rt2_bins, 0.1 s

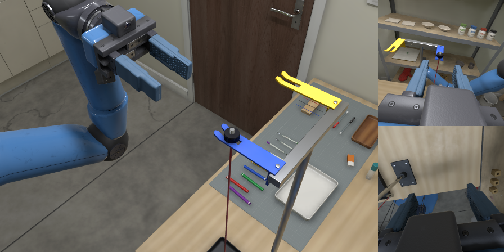R 491 -395 262, 0 0 -100, 0 -100 0, 94. L 409 -41 822, 0 -98 -17, -100 0 0, 47. Camera 187 -306 1097, 47 49 -73, 68 -73 -6

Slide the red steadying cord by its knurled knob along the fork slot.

1 128 128 128 128 128 128 0 128 128 128 128 128 128 129
